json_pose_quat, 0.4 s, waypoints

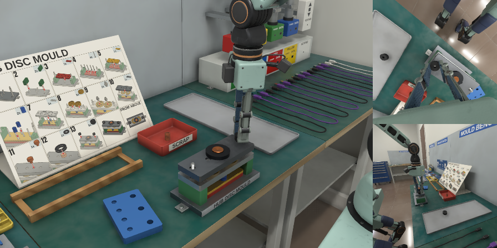R 385 -70 123, 0 0 -100, -72 69 0, 27. Base. Camera -21 633 561, 56 -69 -46, -77 -63 0
{"arm": {"position": [0.385, -0.070, 0.123], "rotation": [0.002, -0.391, 0.920, 0.001], "gripper": 0.027}, "base": [0.000, 0.000, 0.000]}

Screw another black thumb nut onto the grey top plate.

{"arm": {"rotation": [0.001, -0.391, 0.920, 0.005], "gripper": 0.039}}
